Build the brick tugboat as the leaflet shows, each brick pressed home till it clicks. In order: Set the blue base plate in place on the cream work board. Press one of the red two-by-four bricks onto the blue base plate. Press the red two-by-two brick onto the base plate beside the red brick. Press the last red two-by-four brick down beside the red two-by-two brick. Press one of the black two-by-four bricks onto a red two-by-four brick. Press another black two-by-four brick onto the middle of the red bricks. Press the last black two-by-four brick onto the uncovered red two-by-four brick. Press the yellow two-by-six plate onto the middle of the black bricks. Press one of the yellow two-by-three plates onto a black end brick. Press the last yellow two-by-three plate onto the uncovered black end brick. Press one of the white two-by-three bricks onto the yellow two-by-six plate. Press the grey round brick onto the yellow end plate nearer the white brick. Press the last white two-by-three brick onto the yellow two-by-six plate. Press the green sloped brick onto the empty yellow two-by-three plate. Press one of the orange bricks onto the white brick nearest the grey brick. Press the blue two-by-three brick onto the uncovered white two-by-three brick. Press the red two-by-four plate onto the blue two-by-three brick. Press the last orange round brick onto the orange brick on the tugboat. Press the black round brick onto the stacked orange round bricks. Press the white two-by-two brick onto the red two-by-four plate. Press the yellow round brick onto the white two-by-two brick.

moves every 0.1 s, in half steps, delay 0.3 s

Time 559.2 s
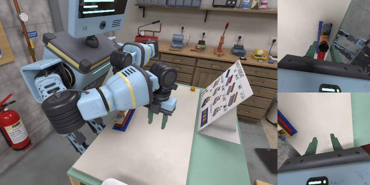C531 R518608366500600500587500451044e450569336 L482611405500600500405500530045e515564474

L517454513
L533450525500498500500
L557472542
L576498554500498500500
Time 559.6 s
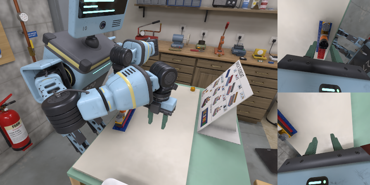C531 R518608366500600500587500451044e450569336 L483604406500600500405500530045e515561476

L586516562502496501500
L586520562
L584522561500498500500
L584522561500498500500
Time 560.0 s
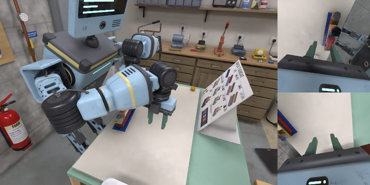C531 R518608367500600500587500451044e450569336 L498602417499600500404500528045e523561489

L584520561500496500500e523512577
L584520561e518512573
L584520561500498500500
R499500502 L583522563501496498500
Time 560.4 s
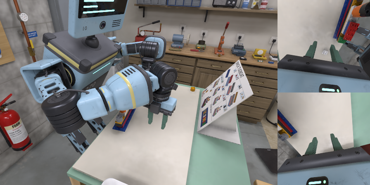C531 R518608367500600500587500451044e450569336 L516607431499600500403499526045e529566506

R499504519 L586520562501496498500
R497508542 L584522561
R495516571 L584522561500498500500
R494520596 L584520561500496500500
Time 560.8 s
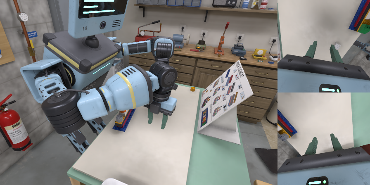C531 R518608368500600500587500451044e450569337 L534611445500600500403500524045e531570521

R492522608e539498532 L586520562
R494522609e541498534 L584520561501498498500
R492524608e545500540 L584522561501496498500
R492524608501500498500 L584522561
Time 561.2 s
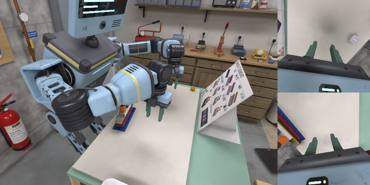C531 R517612387500600500587500451044e457569341 L552616459499600500402499522045e531574532

R494522609 L586520562500496500500
R493522611 L584520561
R493522611 L586522562501498498500
R492524608 L585522559501498498500
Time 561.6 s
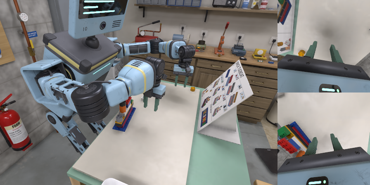C531 R515617410500600500587500451044e467570351 L571621473499600500402499520045e531577537

R491524610 L581522558500496500500
R492524608e541504579 L573520551
R494522609e537502584 L553516537
R494520602e531502584 L529510519
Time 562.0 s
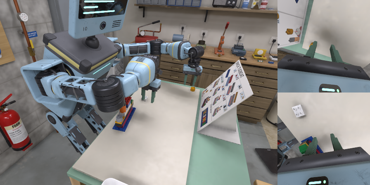C531 R513622434500600500587500451044e477571367 L588625487499600500402499518045e531579536

R494516581 L512504507
R495512554
R497508526 L499504497501498498500
hold
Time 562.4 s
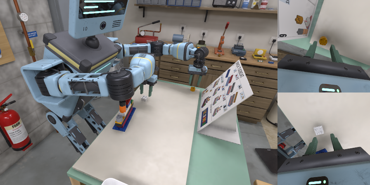C531 R511627456500600500587500451044e484572384 L596627493499600500401499517045e531579533

L500500500500500500500
hold
hold
hold
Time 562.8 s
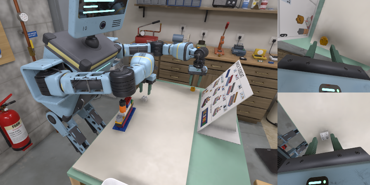C531 R511628459500600500587500451044e484572387 L596628493500600500401500517045e531580533

hold
R500506496
R499514491500498500500
R499528491
R500536494500498500500
R500536496
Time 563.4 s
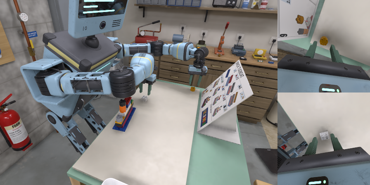C531 R511629458500600500587500451044e484573386 L596628493500600500401500517045e531580533

R499530497
R500520500
R500510500
R500504500
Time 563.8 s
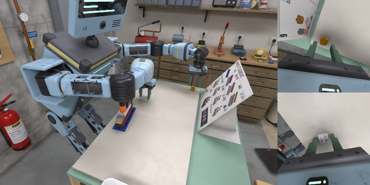C531 R511636457500600500588500452044e484577385 L596628492500600500401500517045e531580533

hold
R500500500500500500460
R499500502500500500460
R499500502500500500460
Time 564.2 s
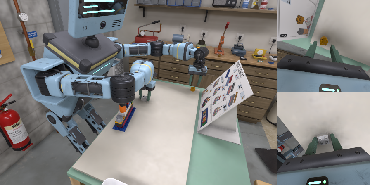C531 R511638457500600500588500452044e484578385 L596628492500600500401500517045e531580533

R500500500
R501498498
R499482497
R496464494500498500500
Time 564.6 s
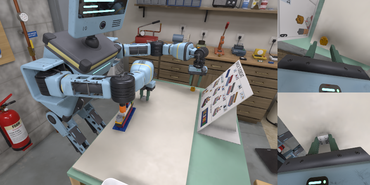C531 R511638457500600500588500452031e484578385 L596628493500600500401500517045e531580533

R485446477500496500500
R473436458500492500500
R460434440500488500500
R452438429499486502500
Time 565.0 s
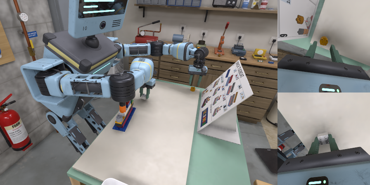C531 R509631455500600500588500453031e483574383 L596628493500600500401500517045e531580533

R451442424499486502500
R449442424499486502500
R449442424499486502500
R451444426499486502500
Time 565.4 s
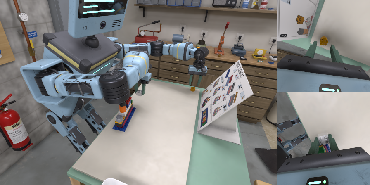C531 R500617441501600500592500462031e477567368 L596628492500600500401500517045e531580533

R454452434499488502500e448478440
R461464445499490502500
R476482466
R491496484500496500500
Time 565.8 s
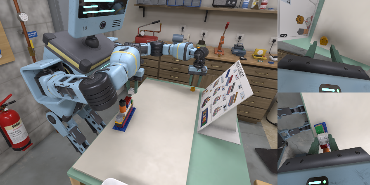C531 R489605425500600501596500471031e466563353 L596628492500600500401500517045e531580533

L500500500
hold
hold
hold
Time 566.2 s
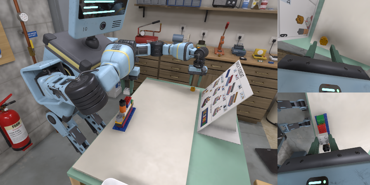C531 R486603420500600500597500475031e462562348 L596628492500600500401500517045e531580534

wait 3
R500510500 L500508500
R499522502500502500500 L500518500
R499532502 L500530500
R499536502 L500538500
R500530500 L500536500
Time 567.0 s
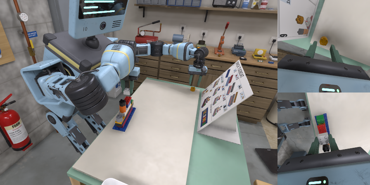C531 R486605420500600500597500475031e462564348 L596629492500600500401500517045e531581534

R498520499 L500528500
R500514500 L500518500
R499512502 L502510501500500500460
R497508503 L502504501500500500460
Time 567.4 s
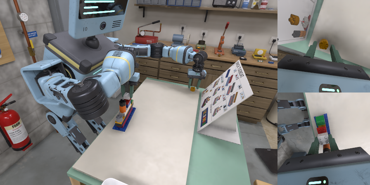C531 R486611420500600500597500474031e463567348 L596636492500600500401500517045e532584534

R495506502 L500502500500500500460
R498506499 L498500499500500500469
R501506496
R501514496 L500500500
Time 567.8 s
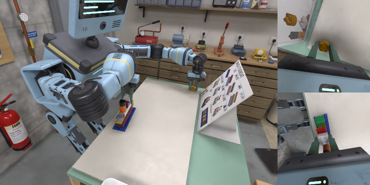C531 R486613420500600500596500474031e463568348 L596638492500600500401500517031e532585534

R498524499
R498532499
R498538499
R498540499
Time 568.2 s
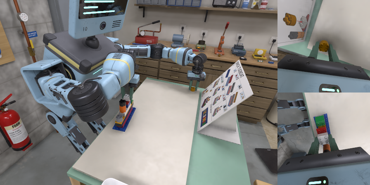C531 R486613420500600500596500474031e463568348 L596638493500600500401500517030e531585534

hold
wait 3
L505500498
hold
hold
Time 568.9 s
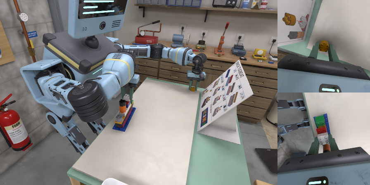C531 R486613420500600500596500474031e463568348 L596638493500600500401500517030e532585534

hold
R500524500
R500510500
R500506500
R498504499
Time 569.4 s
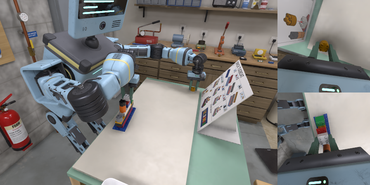C531 R486613420500600500596500474031e463568348 L596638492500600500401500517030e532585533

R496504500
R495504502
R498504499
R502506494
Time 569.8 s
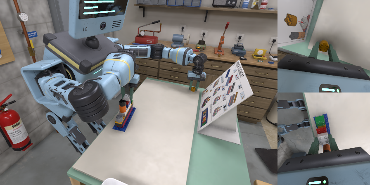C531 R486613420500600501596500474031e463568348 L596638492500600500401500517030e532585533

R501512496e497500497
R498520499
R500528500
R500530500
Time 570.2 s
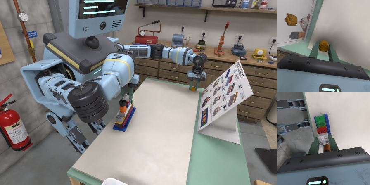C531 R486613420500600501597500474031e463568347 L596638492500600500401500517030e532585533

hold
hold
R500520500
R501510498
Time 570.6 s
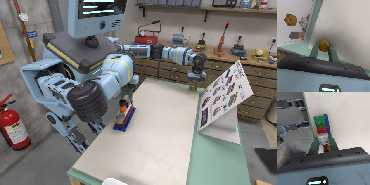C531 R486614420501600500596499474031e463568347 L596638492500600500401500517030e532585533

R501504498
R501502498499502502513
hold
R501502498500500500500
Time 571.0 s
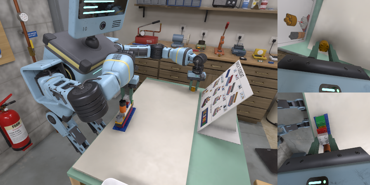C531 R486614420500600501597500474031e463568347 L596638492500600500401500517030e532585533

hold
R500496500 L500498500
R500482500 L498484499
R500464496 L493470495
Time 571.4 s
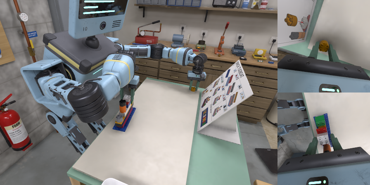C531 R486614420500600501596500473044e463568347 L596638492500600500401500517030e532585533

R501450475 L472458483500502500500e496474518
R504444448 L447456470
R504458420 L427462456500502500500
R505476401e434504448 L415474447
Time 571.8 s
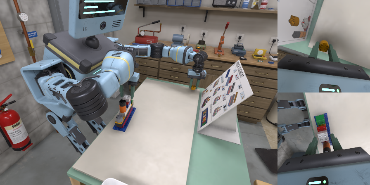C531 R486607418500600500596500473044e461565346 L594632491500600500401500517030e531581535

R506488391e420494447 L412478444500502500500
R507492389e422494456 L411476446
R505494389497500501500e431508462 L409476445499502502500
R506496391e442520468 L409478445499504502500
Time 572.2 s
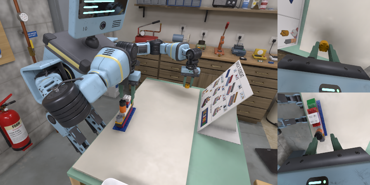C531 R487601398500600501596500473044e447564335 L577626480501600500402501519030e530579540

R508496392e442516472 L412478444
R506496398e445496482 L412478444
R504494420e457490488 L410476443499502502500
R502496448 L409478445
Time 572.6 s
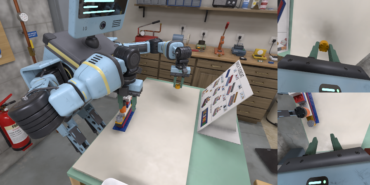C531 R489599374500600500596500473044e433567327 L558621467501600500402501520030e530576538

R501498475 L411478446500502500500
R501502492 L413480446502504501500
L411478446
L411478446499502502500
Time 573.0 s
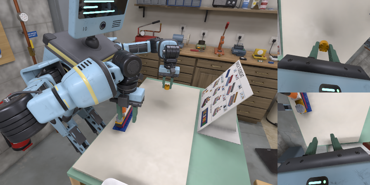C531 R490599362500600500596500473044e426566325 L539615455501600500402501522030e531573530

L411476446e495474438
L412476444500502500500e489472432
L412478444e486474429
L411480446499502502500e482480427
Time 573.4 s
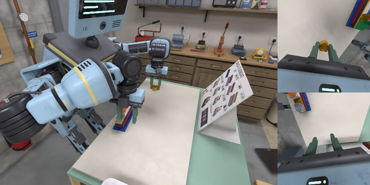C531 R490599362500600500596500473044e426566325 L520610442500600500403500523030e531569517

L411476446499504502500e476472427
L413480446e471476423
L422484452
L434490459498502499500
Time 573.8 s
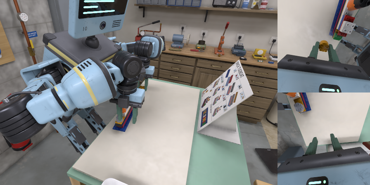C531 R490599362500600500596500473044e426566325 L500605430500600500403500525030e527563501

L460498475
L483504489
hold
L500504500
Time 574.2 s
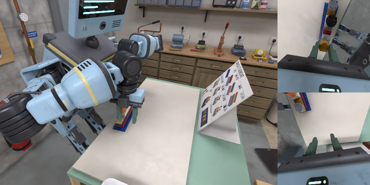C531 R490599361500600500596500473044e426566325 L487603421500600500404500527030e522560488

hold
L500500500
hold
hold
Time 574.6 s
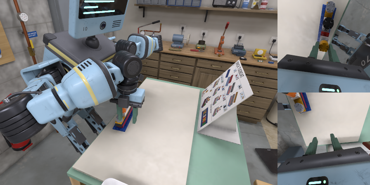C531 R490599362500600500596500473044e426566325 L486604421500600500404500527030e522560488

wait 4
L499500502
hold
hold
hold
L500508500
L500516500
L500518500
L500514500
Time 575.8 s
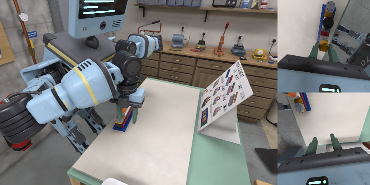C531 R490599362500600500596500473044e426566325 L486604421500600500404500527030e522560488

L500514500
L500512500
L504508500
L506504500
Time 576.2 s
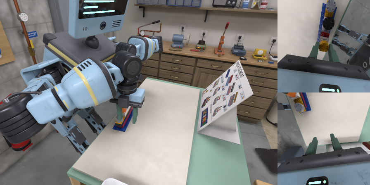C531 R490599362500600500596500473044e426566325 L486607421500600500404500527030e522562488

L503504499
L496504499
L496512499
L500522500
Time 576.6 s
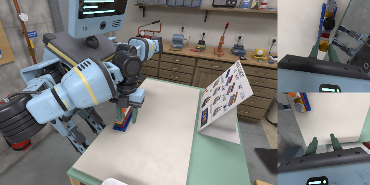C531 R490599362500600500596500473044e426566325 L487608421500600499404500527030e523563488

L502528501
L502530501
hold
hold
